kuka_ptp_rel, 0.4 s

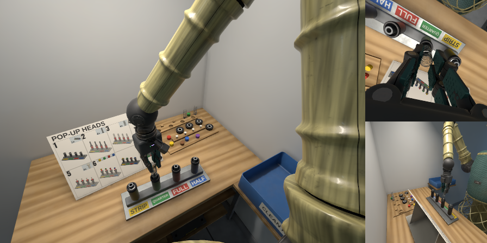R joints 150 13 30 132 -47 -36 47, 513 -68 219, 0 0 -100, -27 96 0, 20. Torso joints 652. Base. Camera 130 -33 712, 72 -30 -63, -38 -93 0

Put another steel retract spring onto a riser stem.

PTP_REL {A1 -2.81, A2 -3.47, A3 -2.48, A4 0.22, A5 -2.20, A6 5.40, A7 1.66}
GRIP(9.6)
